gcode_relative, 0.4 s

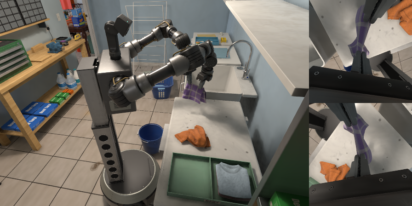R 575 -30 1075, -12 17 -98, 82 57 0, 3. L 522 44 1074, 12 -17 -98, -81 -58 0, 2. Base. Camera 142 -1031 1713, 9 81 -58, 99 -15 -4

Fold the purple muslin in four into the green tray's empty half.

T1 G91 G1 X0.0 Y0.0 Z0.0 A0.0 B0.0 C0.0 S4.4
T2 G91 G1 X0.0 Y0.0 Z0.0 A0.0 B0.0 C0.0 S0.0
M100 (base) 0.0 0.0 -0.9
